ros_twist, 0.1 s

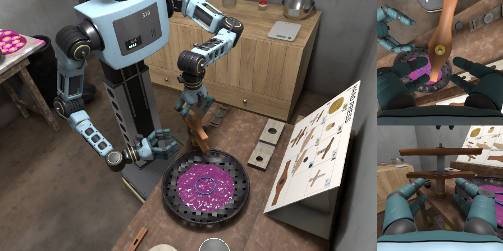R 381 -122 886, 33 94 0, 94 -33 0, 56, tips 19 -36 131, 19 36 131, -19 36 131, -19 -36 131. L 435 -29 1002, -1 0 -100, 14 99 0, 39, tips 19 28 114, 19 -27 113, -19 -27 113, -19 27 113. Base. Camera 1025 -522 1745, -55 42 -72, 67 74 -8

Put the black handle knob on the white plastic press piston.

right_twist: {linear: {x: 0.000, y: 0.000, z: 0.000}, angular: {x: 0.00, y: 0.00, z: 0.00}}
right_gripper: {position: 0.056}
right_thumb: {thumb_x: 0.000, thumb_y: 0.000, thumb_z: 0.000}
right_index: {index_x: 0.000, index_y: 0.000, index_z: 0.000}
right_middle: {middle_x: 0.000, middle_y: 0.000, middle_z: 0.000}
right_ring: {ring_x: 0.000, ring_y: 0.000, ring_z: 0.000}
left_twist: {linear: {x: 0.000, y: 0.000, z: 0.000}, angular: {x: 0.00, y: 0.00, z: 0.00}}
left_gripper: {position: 0.097}
left_thumb: {thumb_x: 0.000, thumb_y: 0.109, thumb_z: 0.028}
left_index: {index_x: 0.000, index_y: -0.120, index_z: 0.012}
left_middle: {middle_x: 0.000, middle_y: -0.115, middle_z: 0.013}
left_ring: {ring_x: 0.000, ring_y: 0.123, ring_z: 0.012}
cmd_vel: {linear: {x: 0.000, y: 0.000}, angular: {z: 0.00}}
